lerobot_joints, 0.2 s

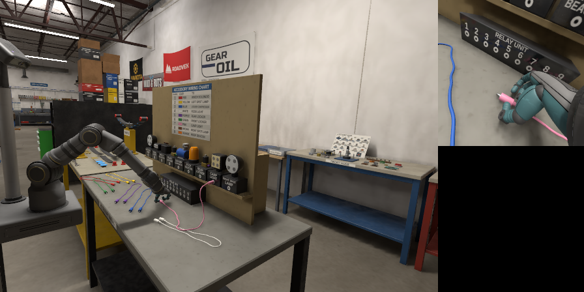R joints 38 44 11 94 60 36 -75, 543 -118 890, -3 40 -91, 100 7 0, 14, tips 14 21 90, 14 59 91, 5 37 63. Torso joints 579. Base. Camera 11 -1221 1383, 63 76 -15, 77 -64 4
{"j1.pos": 37.6, "j2.pos": 44.3, "j3.pos": 10.7, "j4.pos": 94.3, "j5.pos": 59.6, "j6.pos": 35.7, "j7.pos": -75.1, "grip.pos": 18, "thumb_x.pos": 14.2, "thumb_y.pos": 20.8, "thumb_z.pos": 90.1, "index_x.pos": 14.1, "index_y.pos": 58.5, "index_z.pos": 91.0, "middle_x.pos": 4.9, "middle_y.pos": 36.6, "middle_z.pos": 62.7, "t1.pos": 578.5, "forward.pos": 0.0, "left.pos": 0.0, "turn_left.pos": 0.0}

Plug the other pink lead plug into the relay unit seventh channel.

{"j1.pos": 37.8, "j2.pos": 45.8, "j3.pos": 11.4, "j4.pos": 94.3, "j5.pos": 60.6, "j6.pos": 34.5, "j7.pos": -76.7, "grip.pos": 18, "thumb_x.pos": 14.3, "thumb_y.pos": 20.8, "thumb_z.pos": 90.1, "index_x.pos": 13.8, "index_y.pos": 58.4, "index_z.pos": 91.0, "middle_x.pos": 4.9, "middle_y.pos": 37.0, "middle_z.pos": 63.1, "t1.pos": 578.6, "forward.pos": 0.0, "left.pos": 0.2, "turn_left.pos": 0.0}
